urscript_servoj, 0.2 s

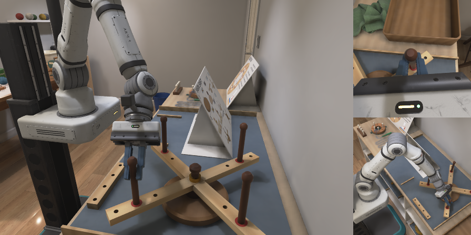R joints 33 31 118 -95 32 -47, 479 -406 165, 13 -70 -70, -98 -18 0, 16. Torso joints 522. Base. Camera 663 -793 480, -20 90 -39, 98 21 -1
servoj([0.5694, 0.5371, 2.0517, -1.6577, 0.5510, -0.8278])
rq_move(219)
set_torso([0.522])
set_base([0.000, 0.000, 0.0000])

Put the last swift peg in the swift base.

rq_move(177)
